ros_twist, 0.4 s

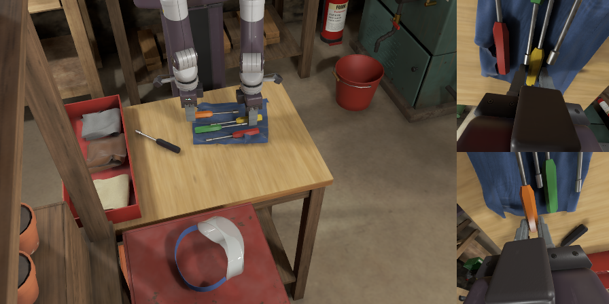R 437 -110 843, -1 0 -100, 99 -11 -1, 22. L 477 81 819, 0 0 -100, -100 4 0, 31. Base. Camera 1555 -219 1874, -66 14 -74, 23 97 -3

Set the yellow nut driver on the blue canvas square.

right_twist: {linear: {x: 0.000, y: 0.000, z: 0.000}, angular: {x: 0.00, y: 0.00, z: 0.00}}
right_gripper: {position: 0.000}
left_twist: {linear: {x: 0.001, y: 0.000, z: -0.002}, angular: {x: 0.00, y: 0.01, z: 0.01}}
left_gripper: {position: 0.000}
cmd_vel: {linear: {x: 0.000, y: 0.000}, angular: {z: 0.000}}
